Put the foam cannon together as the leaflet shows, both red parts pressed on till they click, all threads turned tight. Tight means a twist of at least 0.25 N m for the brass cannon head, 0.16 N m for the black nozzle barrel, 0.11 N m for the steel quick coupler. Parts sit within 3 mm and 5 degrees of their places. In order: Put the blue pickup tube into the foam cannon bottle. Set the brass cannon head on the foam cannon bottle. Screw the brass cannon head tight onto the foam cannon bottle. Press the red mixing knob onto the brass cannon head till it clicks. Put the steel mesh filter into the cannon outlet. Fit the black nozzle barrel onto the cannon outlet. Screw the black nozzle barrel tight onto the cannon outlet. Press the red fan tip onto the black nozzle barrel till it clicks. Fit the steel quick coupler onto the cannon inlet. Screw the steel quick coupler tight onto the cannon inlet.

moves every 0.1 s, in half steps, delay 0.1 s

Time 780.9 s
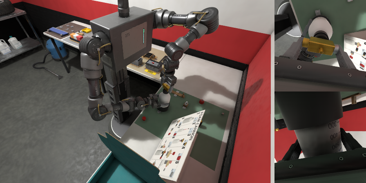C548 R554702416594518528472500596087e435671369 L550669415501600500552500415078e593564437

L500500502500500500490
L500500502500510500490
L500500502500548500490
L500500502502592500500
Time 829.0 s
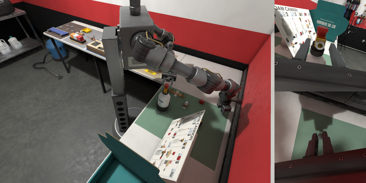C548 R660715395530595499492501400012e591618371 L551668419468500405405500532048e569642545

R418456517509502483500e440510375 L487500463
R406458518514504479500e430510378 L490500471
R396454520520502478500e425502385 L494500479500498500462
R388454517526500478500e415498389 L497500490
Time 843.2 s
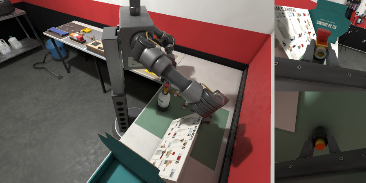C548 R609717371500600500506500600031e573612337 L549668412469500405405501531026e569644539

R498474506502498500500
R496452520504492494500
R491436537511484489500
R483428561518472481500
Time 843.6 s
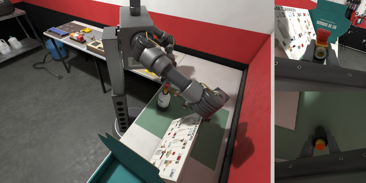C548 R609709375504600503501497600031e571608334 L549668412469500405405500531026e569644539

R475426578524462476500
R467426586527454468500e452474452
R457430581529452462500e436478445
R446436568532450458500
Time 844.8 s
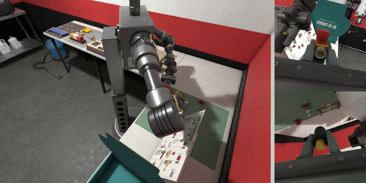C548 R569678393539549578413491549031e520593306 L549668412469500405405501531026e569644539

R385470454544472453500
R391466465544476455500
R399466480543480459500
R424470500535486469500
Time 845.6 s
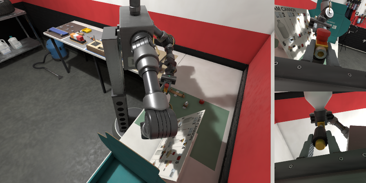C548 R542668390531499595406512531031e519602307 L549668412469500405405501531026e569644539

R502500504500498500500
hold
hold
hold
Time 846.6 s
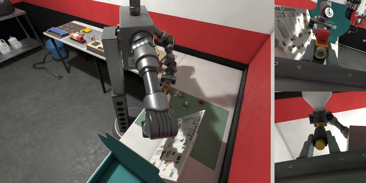C548 R542668393531499595406512530031e520603308 L549668412469500405405501531026e569644539

R504498526e512508503
R506498521e508506503
R503498518
R503500514
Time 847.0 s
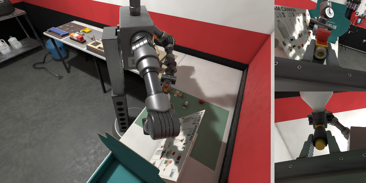C548 R544668398531498595406513531031e522605308 L549668412469500405405500531026e569644539

R503500512
R503500512
R503498512
hold
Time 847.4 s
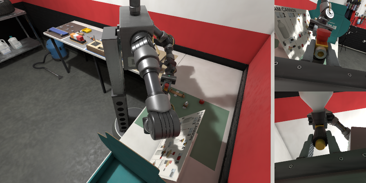C548 R544668399532498595406513532031e522606309 L549668413469499405405500531026e568645539

hold
R500500502
R498500496
R499500494
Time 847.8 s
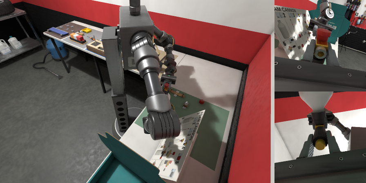C548 R544668399532498595406513532031e522606309 L549668413469500405405501531026e568644539

R500500498
R502500504
R503498508
R503498510
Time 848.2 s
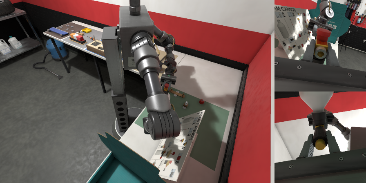C548 R544668399531498595406513531031e522606309 L549668412469500405405501531026e569644539

R503498508
R501500506
hold
hold
R501498506
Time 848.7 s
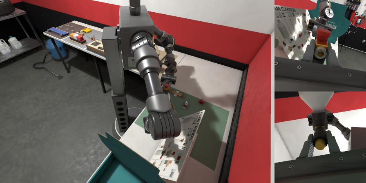C548 R545668400531498595406513531031e523606309 L549668413469500405405501531026e568644539

R501498508503500508505
R501498508514500545500
R501498506529498589500
R501500506537498613500 L498498498502500500500
R501500506538498620500
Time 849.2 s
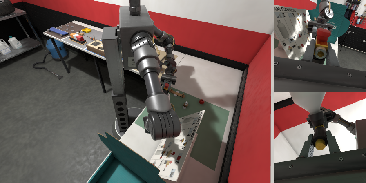C548 R545668400531499595409472529031e522606309 L549668413469500405405500531026e568644539

R501500506540498622500
R501500506538500620500
R501500506538500620500e508506503
R501500506538498622500
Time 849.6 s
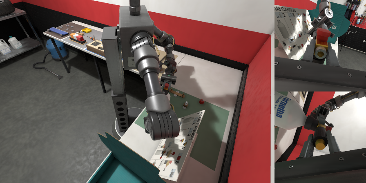C548 R545668400531498595461409511031e522607309 L549668413468500405405500532026e568644539

R501500506538498622500
R501500506538498622500
R501502506538498622500
R501502506538498620500
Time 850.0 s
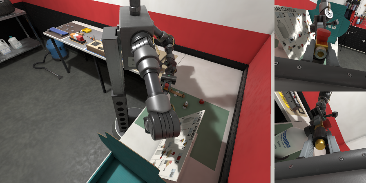C548 R545668401531497595542411484031e522607309 L549668413468499405405500532026e568644539

R501502506536498619500
R501502506536498621500
R501502506538498622500
R500502506538498622500
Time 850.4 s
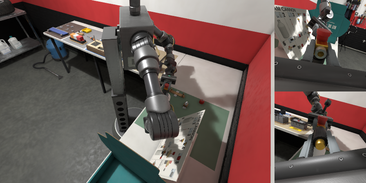C548 R545668401531497595589465470031e522607309 L549668413469500405405500531026e568644539

R500500506538498620500
R500500506538496622500e506504502
R501500506538496622500
R501500506538496622500
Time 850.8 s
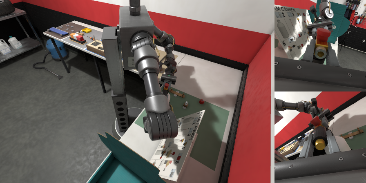C548 R545668401532497595583549474031e521607309 L549668413468500405405500532026e569644539

R500500506538498620500
R500500506540498622500
R500500506538498622500
R501500506538496620500
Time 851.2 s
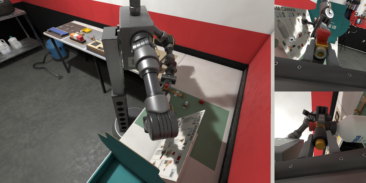C548 R545668401532498595518598496031e521607309 L549668413468500405405500532026e569644539

R501500506540496622500
R501500506537498613500
R500500506524498576500
hold
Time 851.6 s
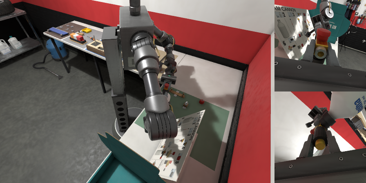C548 R545668401532498595442578521031e520607308 L549668413469500405405500531026e568644539

hold
R500500506500500502500
hold
R500500506500500502510
R502500504500500500507
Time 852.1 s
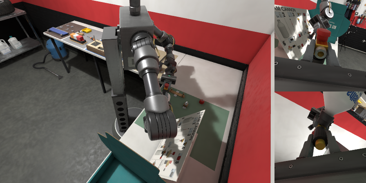C548 R545668401532498595431569524031e520607308 L549668413468500405405500532026e569644539

hold
R500500502
R498500502492500475500
R498500500478502432500e510498501
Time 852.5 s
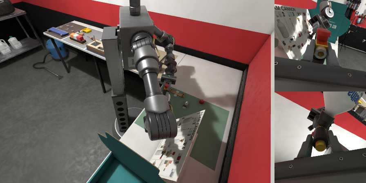C548 R545668401532498595432569524038e520607308 L549668412468501405405500532026e569644539

R498500500466502397500
R500500500462502382500
R498500500460502380500
R498500500460504380500
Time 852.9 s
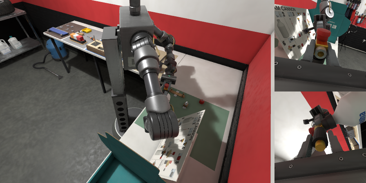C548 R545668401532498595494600504038e521607309 L549668412468501405405500532026e569644539

R498500500462504382500
R500500500462502380500
R500500500460502380500
R500500500462502382500 L500498500
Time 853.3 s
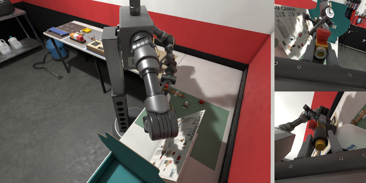C548 R545668401532497595561577481038e521607309 L549668412468501405405500532026e569644539

R498500500462502380500
R498500500462502380500
R500500500462504382500e508498501
R500500500460504380500
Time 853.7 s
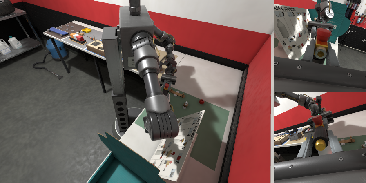C548 R545668401531497595594490469038e522607309 L549668412468501405405500532026e569644539

R500500500460502380500
R498500500460502380500
R500498500462502380500
R500498498462502382500
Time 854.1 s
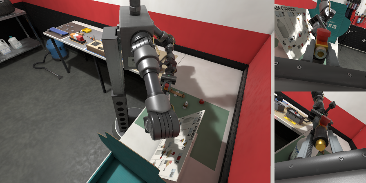C548 R545668401531498595553417481038e522607309 L549668412468501405405500532026e569644539

R500500498462502380500
R500500500462504380500
R500500502462502380500e506500500
R498498500462502382500
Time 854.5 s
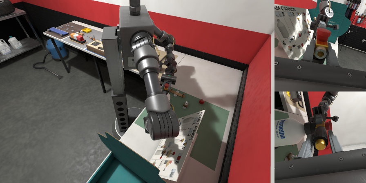C548 R545668401531498595474404507038e522607309 L549668412468501405405500532026e569644539

R500498500462502380500
R498498500462504380500
R498500500470502405488
R498500500484500451500
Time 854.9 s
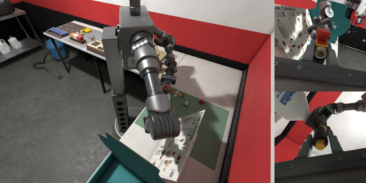C548 R545668400532498595413458528038e522606309 L549668412468501405405500532026e569644539

hold
hold
hold
hold
R500500502508500525500
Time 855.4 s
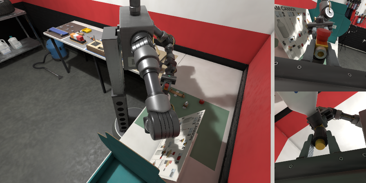C548 R545668400531498595409471529031e522606309 L549668412469501405405500531026e569644539

R500500502522500570500
R500500502533498605500
R500500500538498618500e504500500
R500500500538498620500
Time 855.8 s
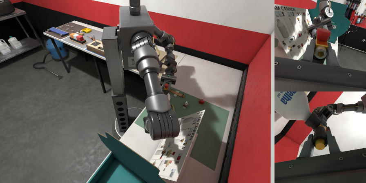C548 R545668400531498595435426520031e522606309 L549668412468501405405500532026e569644539

R500500500538498620500
R500500500538498620500
R500500502536498621500
R500502502536498621500
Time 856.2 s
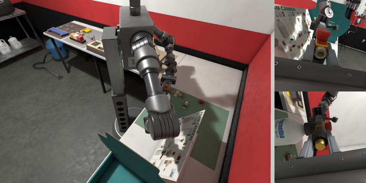C548 R545668400530497595511401493031e522607309 L549668412468501405405500532026e569644539

R500502502536498619500
R500502500536498619500
R500502500536498621500e504498500
R500502500536498621500
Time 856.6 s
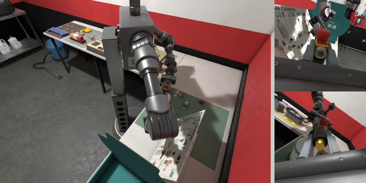C548 R545668400531497595580446472031e522607309 L549668412468500405405500532026e569644539

R500502502536498621500
R500500502536498619500
R498500502536496619500
R500500500538498620500
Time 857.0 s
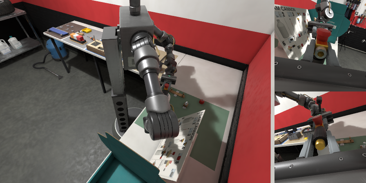C548 R545668401531497595591530471031e521607309 L549668412468500405405500532026e569644539

R500500500538498622500
R500500502538498620500
R500500502538498620500
R500500502538498622500
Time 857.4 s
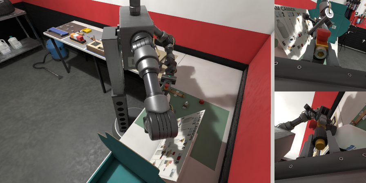C548 R545668400531497595546588487031e521607309 L549668412468500405405500532026e569644538

R500500502536498619500e504498500
R500500500536498619500
R500500500536498619500
R500500500530498597500
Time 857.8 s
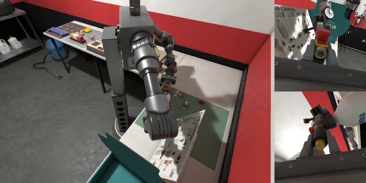C548 R545668401532497595466593514031e521607309 L549668412468500405405500532026e569644539

R500500502516500551500
hold
hold
R500500500498500500500
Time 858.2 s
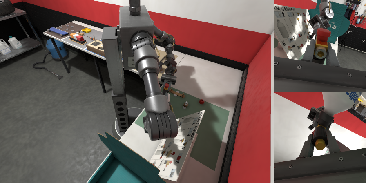C548 R545668401532497595430567525031e521607309 L549668412468500405405500532026e569644539

hold
R500500500498500500510
R498500502498500500507
hold
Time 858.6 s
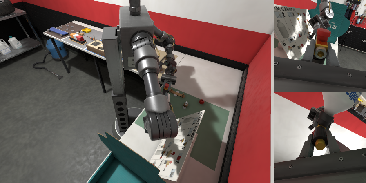C548 R545668401532497595430567525031e521607308 L549668412468500405405500532026e569644539

hold
R500500500497500494500
R500500500484502455500
R500500500471502411500
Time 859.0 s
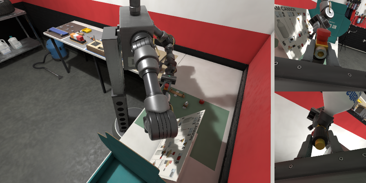C548 R545668401532498595438575522038e520606308 L549668412468501405405500532026e569644539

R500500502463502387500
R500500502462502380500
R500500502460502378500
R500500500460502380500e508498501
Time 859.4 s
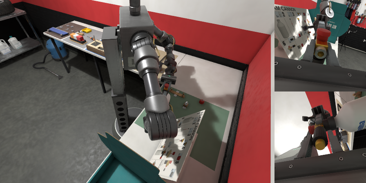C548 R545668401532498595502600502038e520607308 L549668412468501405405500532026e569644539

R500500500462504380500
R500500500462502380500
R498500502462502380500
R498500500460502378500
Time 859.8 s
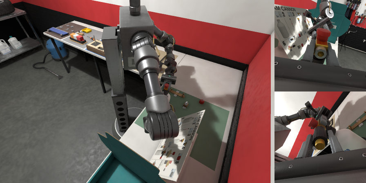C548 R545668401531498595574563477038e521607309 L549668412468501405405500532026e569644539

R500500500462504380500
R500500500462504380500
R500500502460502380500
R500500502460502380500
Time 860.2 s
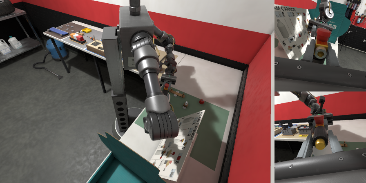C548 R545668401531497595590470470038e521607309 L549668412468501405405500532026e569644539

R500498500460502380500e508496501
R500498500462502380500
R500498500462504380500
R500500502462504380500
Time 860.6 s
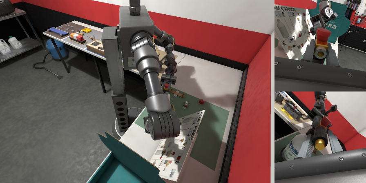C548 R545668401531498595535407487038e522607309 L549668412468501405405500532026e569644539

R500500502462502380500
R500500500460502380500
R500500500460502378500
R498498500462502380500
